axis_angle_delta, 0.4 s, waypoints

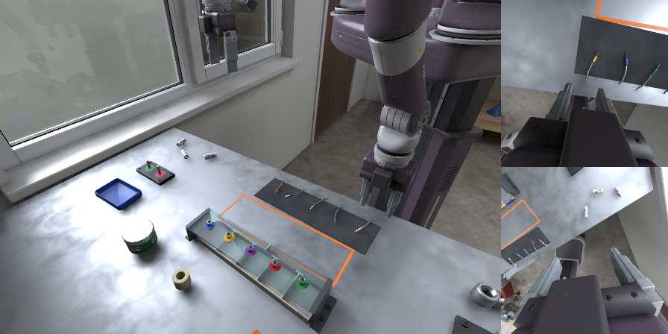R 463 -145 292, 1 0 -100, 29 -96 0, 94. L 193 233 42, -1 0 -100, 57 -82 -1, 47. Camera 568 603 484, -18 -79 -58, -97 25 -4

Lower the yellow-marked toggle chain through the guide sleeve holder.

right position: 0.0 0.0 0.0
left position: 0.2 0.0 -1.7; gripper: 2.6
